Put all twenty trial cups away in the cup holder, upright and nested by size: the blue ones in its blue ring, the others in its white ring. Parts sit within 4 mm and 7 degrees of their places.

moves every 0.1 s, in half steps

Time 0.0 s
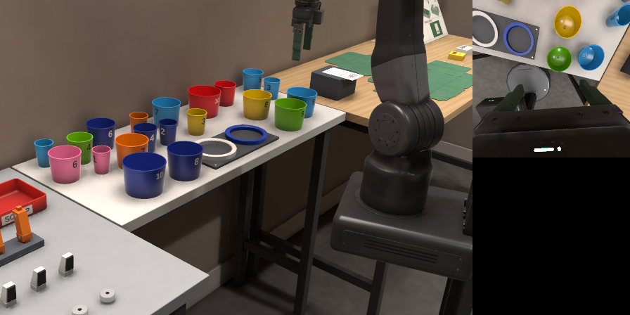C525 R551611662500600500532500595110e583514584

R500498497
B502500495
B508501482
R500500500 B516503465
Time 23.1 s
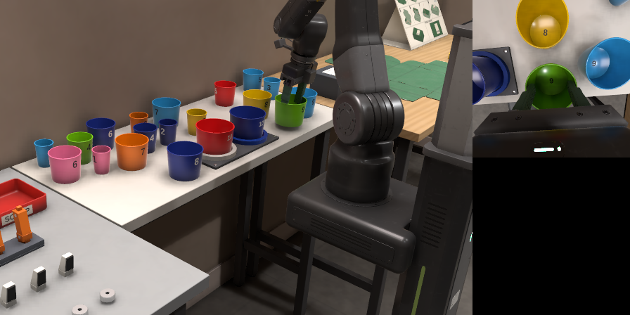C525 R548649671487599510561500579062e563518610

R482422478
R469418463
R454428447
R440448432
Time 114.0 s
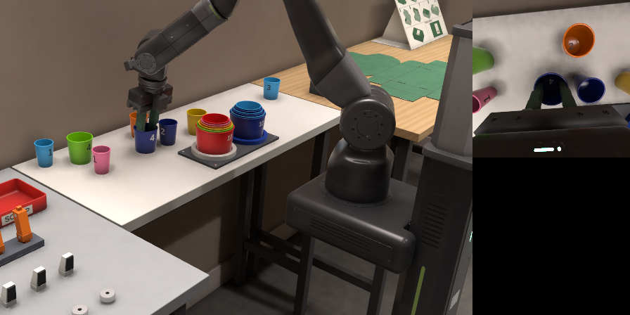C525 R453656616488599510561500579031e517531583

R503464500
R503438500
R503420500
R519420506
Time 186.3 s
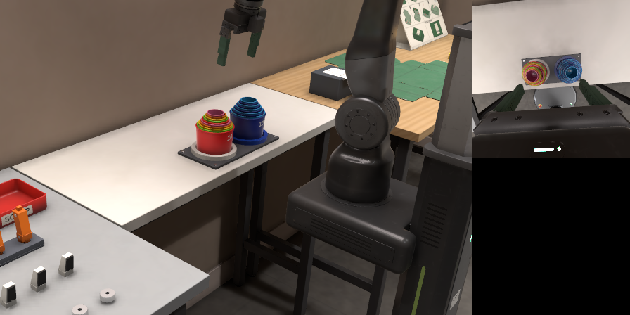C525 R507608629487599510562500579110e580510572

hold
hold
hold
hold
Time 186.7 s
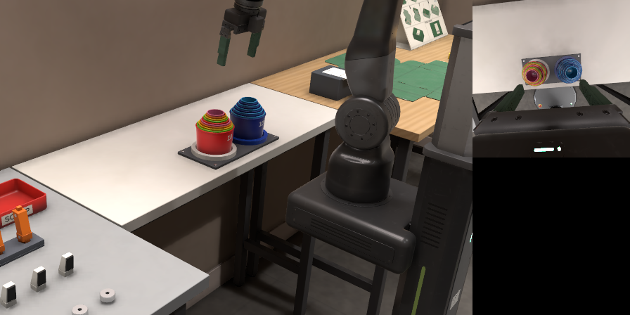C525 R507608629487599510562500579110e580510572

done
